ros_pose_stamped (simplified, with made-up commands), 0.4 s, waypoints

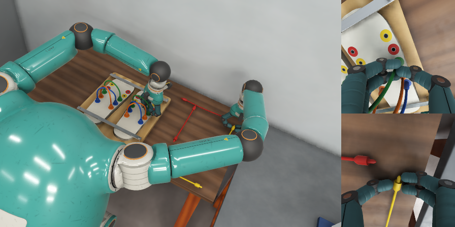R 589 -440 780, -2 -2 -100, 17 -98 1, 13, tips 0 -17 129, 12 13 131, -12 13 131. L 442 -108 831, 5 10 -99, -45 -89 -11, 0, tips 0 5 129, 12 -3 131, -12 -3 132. Base. Camera -280 -398 1752, 62 17 -76, 43 -89 15
right_pose: {position: {x: 0.5893, y: -0.4400, z: 0.7801}, orientation: {x: 0.996, y: 0.087, z: -0.012, w: 0.007}}
right_gripper: {position: 0.0130}
right_thumb: {thumb_x: 0.0000, thumb_y: -0.0171, thumb_z: 0.1294}
right_index: {index_x: 0.0115, index_y: 0.0130, index_z: 0.1306}
right_middle: {middle_x: -0.0115, middle_y: 0.0129, middle_z: 0.1306}
left_pose: {position: {x: 0.4421, y: -0.1085, z: 0.8307}, orientation: {x: -0.971, y: 0.233, z: -0.013, w: 0.053}}
left_gripper: {position: 0.0000}
left_thumb: {thumb_x: 0.0000, thumb_y: 0.0054, thumb_z: 0.1287}
left_index: {index_x: 0.0115, index_y: -0.0035, index_z: 0.1313}
left_middle: {middle_x: -0.0115, middle_y: -0.0028, middle_z: 0.1315}
base: {forward: 0.0000, left: 0.0000, turn_left: 0.000}

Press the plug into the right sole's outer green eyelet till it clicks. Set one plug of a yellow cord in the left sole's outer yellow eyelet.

right_pose: {position: {x: 0.5895, y: -0.4399, z: 0.7803}, orientation: {x: 0.996, y: 0.087, z: -0.011, w: 0.007}}
right_gripper: {position: 0.0070}
right_thumb: {thumb_x: 0.0000, thumb_y: -0.0144, thumb_z: 0.1295}
right_index: {index_x: 0.0115, index_y: 0.0102, index_z: 0.1299}
right_middle: {middle_x: -0.0115, middle_y: 0.0065, middle_z: 0.1306}
left_pose: {position: {x: 0.4406, y: -0.1127, z: 0.8083}, orientation: {x: -0.971, y: 0.233, z: -0.013, w: 0.054}}
left_thumb: {thumb_x: 0.0000, thumb_y: 0.0019, thumb_z: 0.1294}
left_index: {index_x: 0.0115, index_y: -0.0006, index_z: 0.1309}
left_middle: {middle_x: -0.0115, middle_y: -0.0012, middle_z: 0.1310}
base: {forward: -0.0001, left: -0.0001, turn_left: 0.000}
